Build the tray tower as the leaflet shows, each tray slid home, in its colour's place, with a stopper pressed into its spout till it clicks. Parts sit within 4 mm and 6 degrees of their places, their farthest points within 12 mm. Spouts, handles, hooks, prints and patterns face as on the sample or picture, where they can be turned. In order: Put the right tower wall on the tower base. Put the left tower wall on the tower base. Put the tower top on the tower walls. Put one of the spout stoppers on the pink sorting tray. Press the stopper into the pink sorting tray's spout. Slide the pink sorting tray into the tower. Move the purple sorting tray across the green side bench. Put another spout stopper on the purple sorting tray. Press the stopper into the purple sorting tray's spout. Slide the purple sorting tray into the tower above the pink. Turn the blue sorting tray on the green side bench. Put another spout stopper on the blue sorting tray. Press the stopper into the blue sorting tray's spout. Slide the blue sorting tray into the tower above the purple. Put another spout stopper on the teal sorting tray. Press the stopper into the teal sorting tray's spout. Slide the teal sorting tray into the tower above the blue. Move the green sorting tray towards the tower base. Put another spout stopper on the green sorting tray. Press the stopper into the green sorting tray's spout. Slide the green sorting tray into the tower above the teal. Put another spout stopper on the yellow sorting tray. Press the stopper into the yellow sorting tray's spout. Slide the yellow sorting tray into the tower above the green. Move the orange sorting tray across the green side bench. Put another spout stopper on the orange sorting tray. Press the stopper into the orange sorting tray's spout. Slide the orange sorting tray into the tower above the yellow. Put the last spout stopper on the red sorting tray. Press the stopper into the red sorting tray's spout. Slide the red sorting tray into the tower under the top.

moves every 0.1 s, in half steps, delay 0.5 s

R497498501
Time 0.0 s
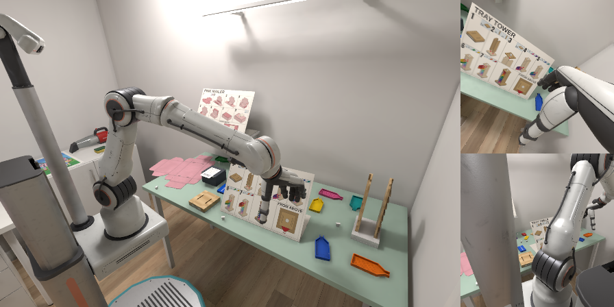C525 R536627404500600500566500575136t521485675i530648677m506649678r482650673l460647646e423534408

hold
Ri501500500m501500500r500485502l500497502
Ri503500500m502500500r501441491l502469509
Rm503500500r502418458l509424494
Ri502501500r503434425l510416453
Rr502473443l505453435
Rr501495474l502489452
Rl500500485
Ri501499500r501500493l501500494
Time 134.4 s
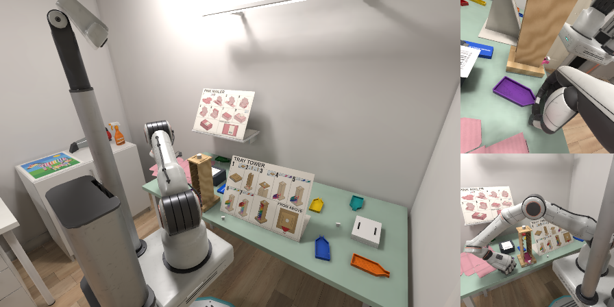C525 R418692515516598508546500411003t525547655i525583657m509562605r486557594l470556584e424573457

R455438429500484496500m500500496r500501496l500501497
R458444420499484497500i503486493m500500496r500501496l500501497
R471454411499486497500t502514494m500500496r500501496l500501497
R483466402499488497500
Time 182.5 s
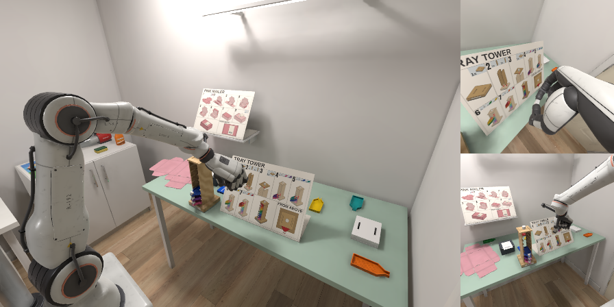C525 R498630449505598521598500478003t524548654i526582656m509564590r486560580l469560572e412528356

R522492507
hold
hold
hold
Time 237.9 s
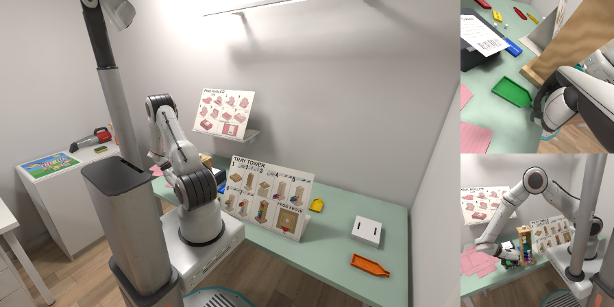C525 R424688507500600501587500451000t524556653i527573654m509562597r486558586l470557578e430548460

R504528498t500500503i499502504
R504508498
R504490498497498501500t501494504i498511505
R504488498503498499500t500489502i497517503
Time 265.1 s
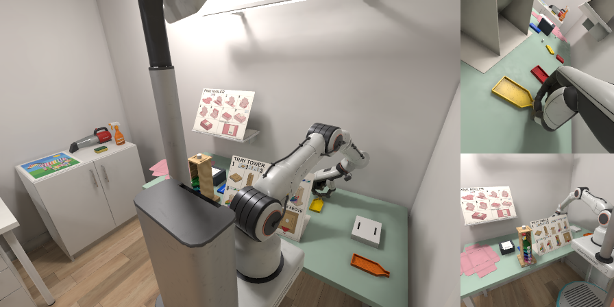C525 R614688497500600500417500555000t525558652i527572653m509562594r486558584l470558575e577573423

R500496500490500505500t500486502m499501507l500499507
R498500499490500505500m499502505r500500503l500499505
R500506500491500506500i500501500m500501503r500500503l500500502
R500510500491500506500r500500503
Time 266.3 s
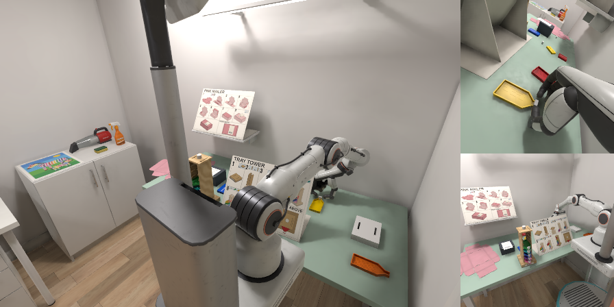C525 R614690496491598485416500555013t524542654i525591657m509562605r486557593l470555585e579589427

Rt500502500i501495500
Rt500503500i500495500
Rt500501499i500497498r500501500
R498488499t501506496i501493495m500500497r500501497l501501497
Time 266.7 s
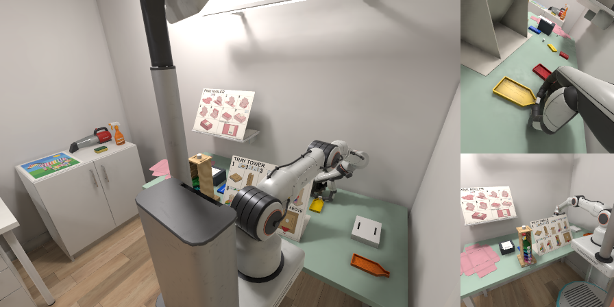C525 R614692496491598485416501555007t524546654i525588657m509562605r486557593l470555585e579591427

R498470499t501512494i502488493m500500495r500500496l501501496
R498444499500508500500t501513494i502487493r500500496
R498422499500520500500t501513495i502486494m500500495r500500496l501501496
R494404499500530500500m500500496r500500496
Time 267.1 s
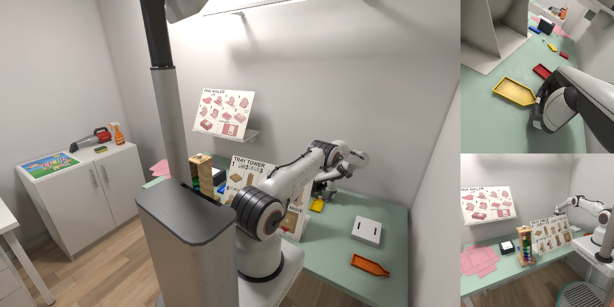C525 R614692496491599485416501555003t524548655i526584658m509562605r486557593l470555585e579591427

R489396498499534502500m500500496r500501496l500501497
R484396499499536502500t502514494i503487493m500500496r499501496l500500497
R478394501499538502500m500500496r499501496l500501497
R469394500499538502500m500500496r499501496l500501497
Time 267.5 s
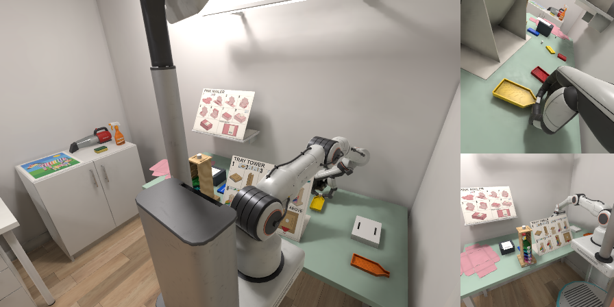C525 R614684496490598486419501559002t524549653i526582656m509562600r486557589l470556581e578580425

R463398498499536502500m500501496l500501497
R455402496502536501500r500502498
R447406495502536501500m500502498
R437410491499536502500
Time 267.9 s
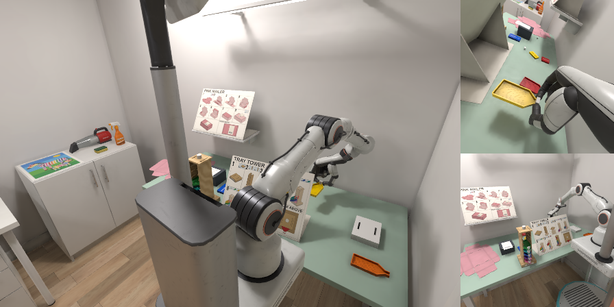C525 R612665496487598488435501576002t524548654i526582657m509562595r486558584l470558577e574562420

R431416490499534502500r499502499
R428422488499534502500
R423426487499534502500
R418430484501534503500
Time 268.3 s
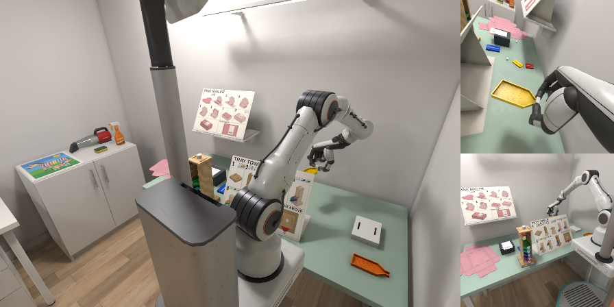C525 R604642497483598492459500591002t524549654i527582657m509563590r486559580l469559573e561541410

R415436482501534503500
R410440482499534502500
R411446480499532502500
R416454480501530503500
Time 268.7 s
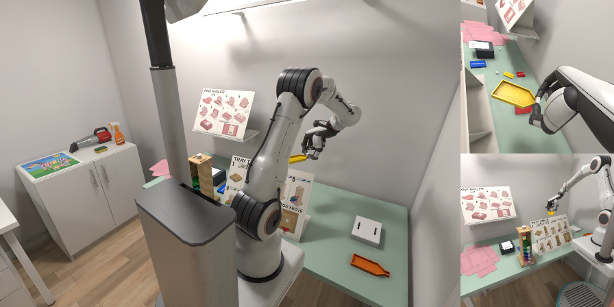C525 R587622495480598498489500599003t524549654i527582657m509564589r485561579l469559573e538521393

R423460480501528503500
R426466482499526502500
R432470484499522502500
R437476484499520502500
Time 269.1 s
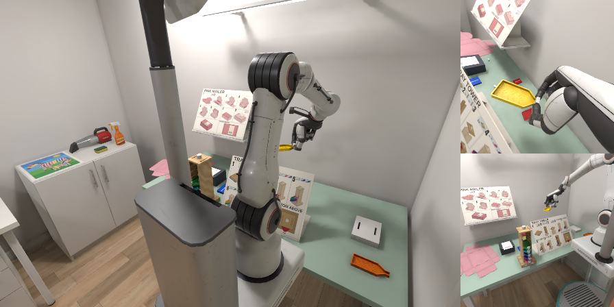C525 R568608491479598503516500599003t524549654i527582657m509564589r485561579l469559573e519514375

R441478485499520502500
R441480485499520502500
R443480486499518502500
R441484485499518502500
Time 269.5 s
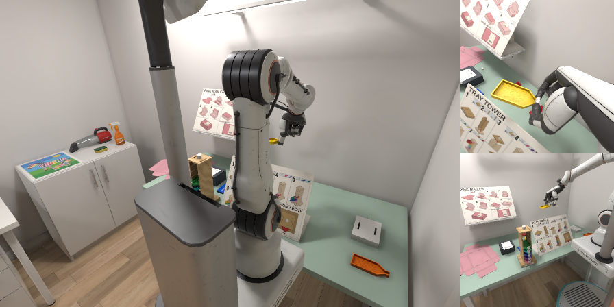C525 R550600488480598509537499593003t524549654i527582657m509564589r485561579l469559573e509515359

R440484483501520503500
R436486481499522502500
R432486481499522502500
R423486480499524502500
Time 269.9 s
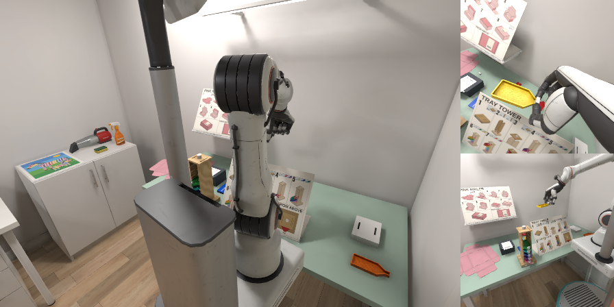C525 R537596485481598512551499586003t524549654i527582657m509564589r485561579l469559573e508517347

R415488477499526502500
R412490475499528502500
R407492475499530502500
R403496475497530501500
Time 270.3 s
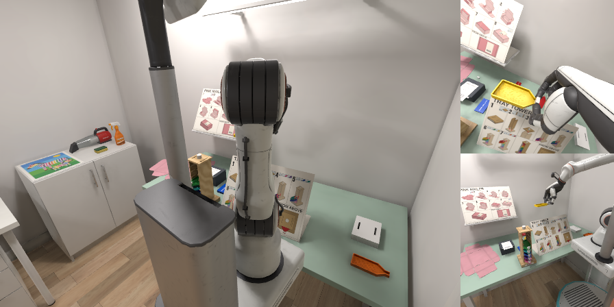C525 R525593481482597514562500578003t524549654i527582657m509564589r485561579l469559573e511518341

R398502471496532502500
R394506469496532502500
R394512469496532502500t503513494
R396518470496534502500
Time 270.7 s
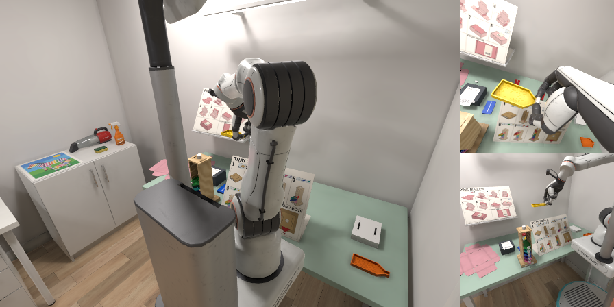C525 R507590477486597519577499564003t524549654i527582657m509564589r485561579l469559573e521519340

R397524469495534504500
R397528469495534504500
R401534469496534502500
R403540470496534502500
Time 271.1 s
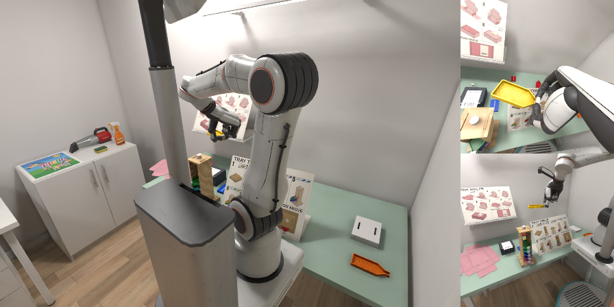C525 R482590470492597523592498540003t524549654i527582657m509564589r485561579l469559573e521515359

R405546471495536504500
R411554473495536504500
R414564475496536502500
R421572476498536503500
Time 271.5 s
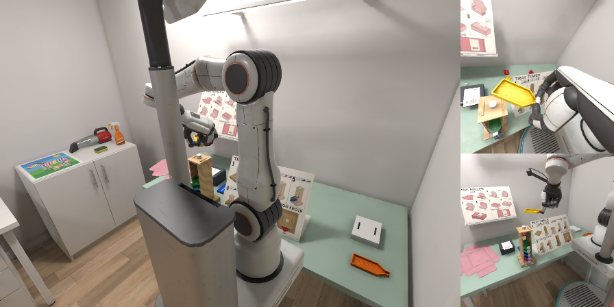C525 R462594464497597524598498517003t525549654i527582657m509564589r485561579l469559573e510514372

R427582480497536505500
R440588486497536505500
R455596493497536505500
R471600501497536505500
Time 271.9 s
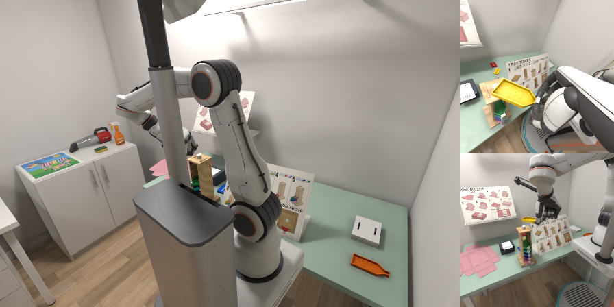C525 R442603458504597524599498490003t525549654i527582657m509564589r485561579l469559573e489519385

R492596514498534503500
R508582524500528504500
R519556526499516506500
R519530522497506505500
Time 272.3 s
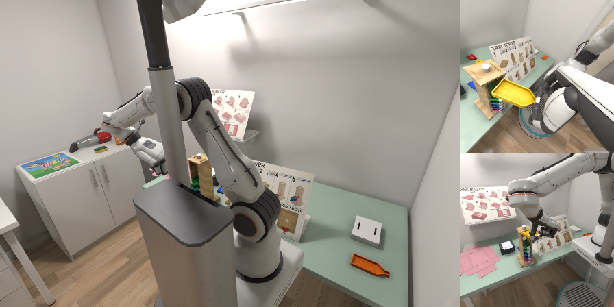C525 R426620454511597522593498462003t525549654i527582657m509564589r485561579l469559573e470530395

R513510513
hold
R503500499
hold
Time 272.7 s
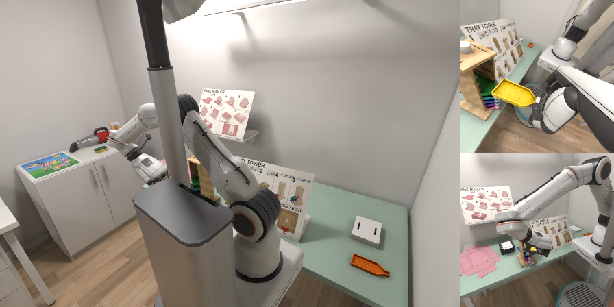C525 R423642457516597519579498439003t525549654i527582657m509564589r485561579l469559573e461542406

hold
hold
hold
hold
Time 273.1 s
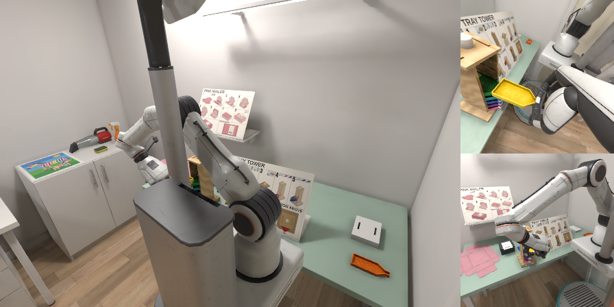C525 R425644459515597517578499438003t525549654i527582657m509564589r485561579l469559573e462542407

hold
hold
R504498500
hold
hold
R503500499
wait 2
R506498506501504498500
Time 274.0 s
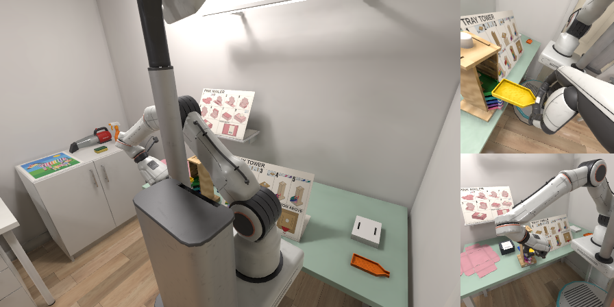C525 R425645459515597517578499438003t525549654i527582657m509564589r485561579l469559573e462542407

R510498514501508498500
R516500520501506498500
R518500521
R517500518
R513498513
R513498510
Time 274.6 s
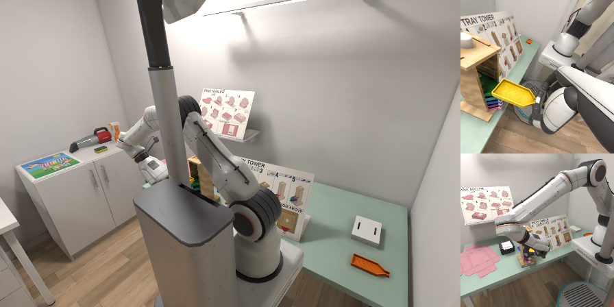C525 R425645460516597517578499437003t525549654i527582657m509564589r485561579l469559573e462542408

R511498512
R509500508
hold
hold
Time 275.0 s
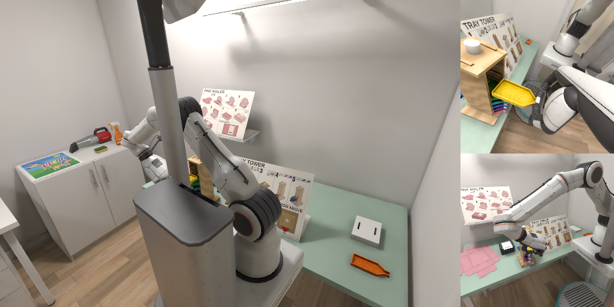C525 R429645464517597517576498435003t525549654i527582657m509564589r485561579l469559573e463543410

R513496513502502501500
R525496528
R536500541500502500500
R538502545
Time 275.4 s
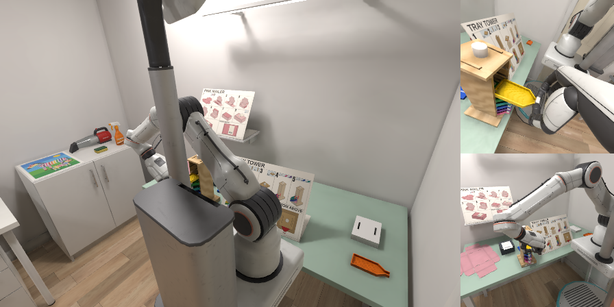C525 R430645467517597517576498435003t525549654i527582657m509564589r485561579l469559573e463543411

R533502537
R527500529
R521500520
R517500515t502510496i501489494
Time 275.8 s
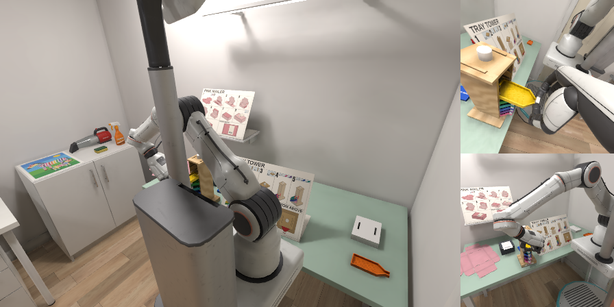C525 R433645470516597517575499434003t525549654i527582657m509564589r485561579l469559573e465543412

R509500508t501503499i500496498
R503500502t500499500i500501500l500500501
Rt500499500l500500501
Rt500498500i500502500l501500500
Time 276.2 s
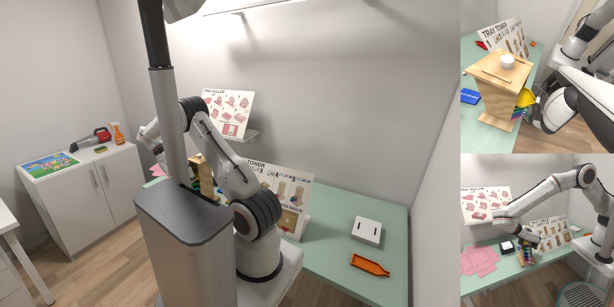C525 R440645479517597517575499434003t525549654i527582657m509564589r485561579l469559573e467545417

Rt500498500i500502500l501500500
Rt500495500i500507500m500499502r500499502l501499501
Ri499506499m500499508r500500505l501497504
Rt500498500m500499508r500499506l500499504
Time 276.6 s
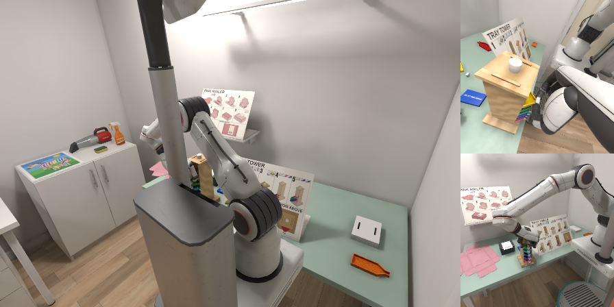C525 R442646481517597517575499434005t525547654i526583657m509564589r485561580l468559573e468545418

Ri499501500m500500509r500499504l501498508
R492498486t499501500m500499508r501496506l501499506
R480496471t500505500i500498500m500499507r500497508l501499506
R470490458i500495500r500499506l501500503
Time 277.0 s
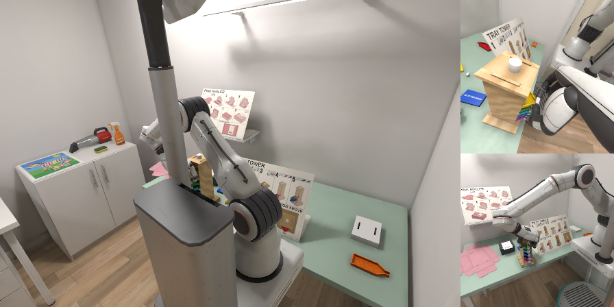C525 R442646480517597517575499434009t525544654i526587657m509564590r485561580l469559573e468545417

R468484449i500495500
R482470449t499502500i500496500
R504454453
R535440463t500499500
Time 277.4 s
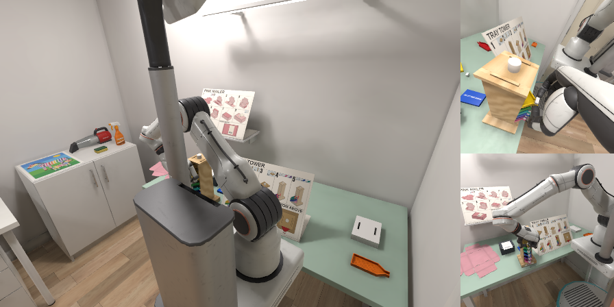C525 R440646479517597517575499434012t525543654i525591657m509562603r486557589l469556582e467544416

R564430474t501504498i501494497m500500498r500500498l500500498
R582430485t500499500i500499499m500500501r500500501l501500500
R592434492t501505499i501495498m500500498r500500499l501500498
R596442497498500499500t500500502i500502502m500501501r500500501l500500501
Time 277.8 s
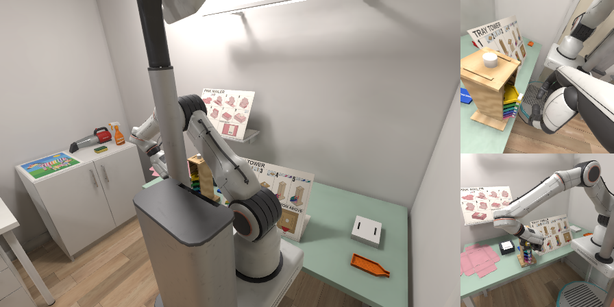C525 R435641468517597518575499434005t524547654i525586657m509562605r486557593l470556585e468539409

R601446497497500498500l500500501
R603450498497498498500t499498501
R605452497496494500500
R605456497494492501500
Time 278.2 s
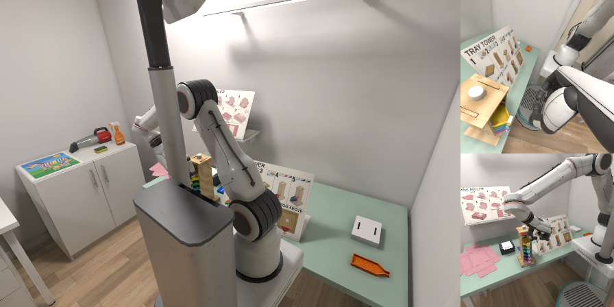C525 R449626463516597518576500435002t525549653i526583655m509561605r486557593l470555584e481527401

R608458497494492501500
R606462496493490500500
R607464494493490500500
R609468492492488502500
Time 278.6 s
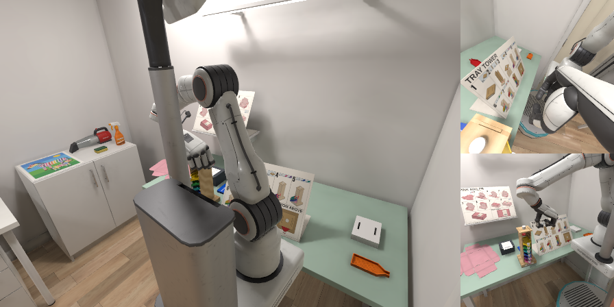C525 R470615462514598517577500436003t524549655i526584657m509562605r486557594l470555585e496519391

R610470491492484502500
R612472490490482501500
R613474488491480499500
R613480486491478499500
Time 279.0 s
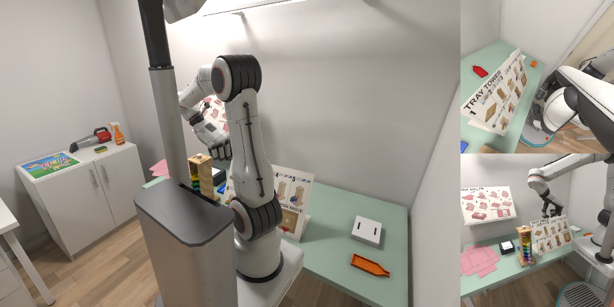C525 R492606461509599513582500443003t524549655i526584657m509562605r486557594l470555585e507515380

R610482482491476499500
R612484480491474499500
R614486477493470500500
R610492475494468499500
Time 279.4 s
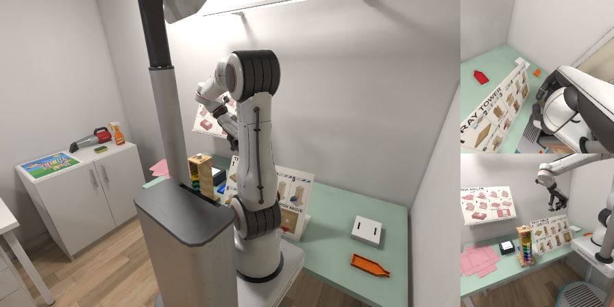C525 R516600459503600508589501454003t524549655i526584657m509562605r486557594l470555585e514514367

R608494471495468497500
R609498469495468497500
R607502465496466495500
R607508461496464495500
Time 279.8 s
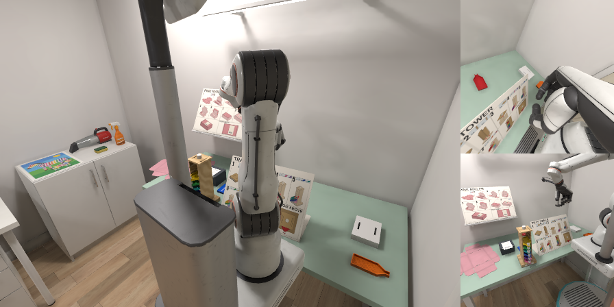C525 R539597455500600502596501472003t524549655i526584657m509562605r486557594l470555585e514515355

R602514458499466494500
R596518456500466496500
R591520453500468496500
R586526453502470497500
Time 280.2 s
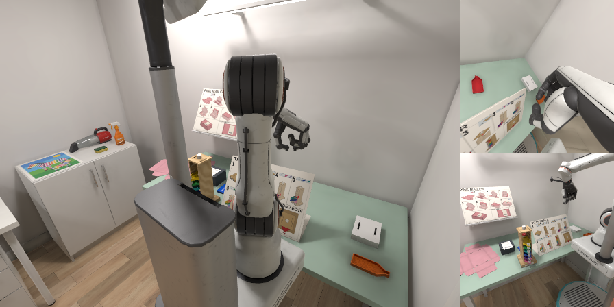C525 R563596449498600497600502497003t524549655i526584657m509562605r486557594l470555585e508517346

R580530451502472497500
R570532452503474495500
R561532456503478495500
R553532457502482497500
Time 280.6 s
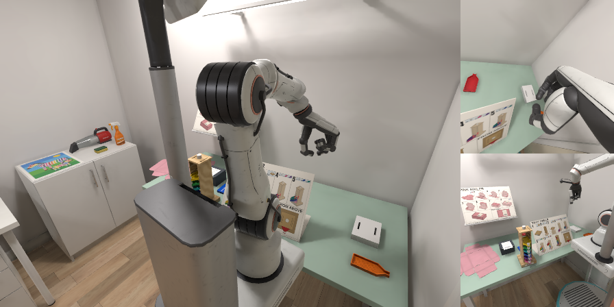C525 R584600440499600495597502524003t524549655i526584657m509562605r486557594l470555585e497519345

R549532460504484498500
R543534461504484498500
R539536461501486498500
R535538463501486498500
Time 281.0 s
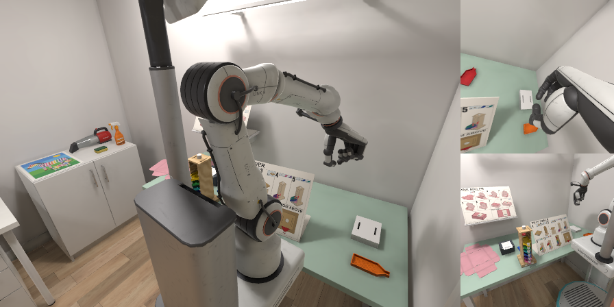C525 R599606432500600497591501542003t524549655i526584657m509562605r486557594l470555585e493518351

R532542464503486499500
R532546461502486501500
R530550460502486501500
R528558459500486500500
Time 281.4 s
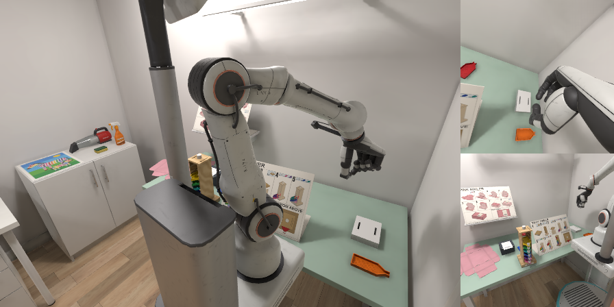C525 R610614423501600499583500556003t524549655i526584657m509562605r486557594l470555585e497516361

R525566459500486500500
R523574460502486501500
R520584456501484498500
R517590458499484497500
